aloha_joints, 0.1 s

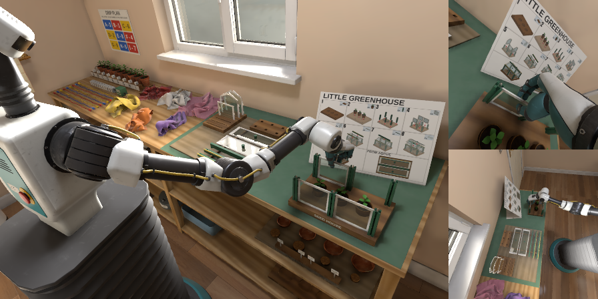R joints 46 34 49 31 -56 -11, 610 -564 885, 9 -2 -100, 97 -22 9, 14, tips 15 32 124, 24 61 125, 7 62 125, -10 41 61, -22 40 55. Torso joints 354. Base. Camera -233 -698 1555, 66 48 -58, 50 -86 -13
[0.799, 0.593, 0.856, 0.540, -0.974, -0.190, 0.15, 0.015, 0.032, 0.124, 0.024, 0.061, 0.125, 0.007, 0.062, 0.125, -0.010, 0.041, 0.061, -0.022, 0.040, 0.055, 0.354, 0.000, 0.000, 0.000]

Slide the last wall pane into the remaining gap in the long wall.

[0.795, 0.603, 0.918, 0.530, -1.022, -0.155, 0.09, 0.015, 0.035, 0.123, 0.023, 0.060, 0.125, 0.006, 0.060, 0.124, -0.010, 0.040, 0.065, -0.021, 0.039, 0.059, 0.354, 0.000, 0.000, 0.000]
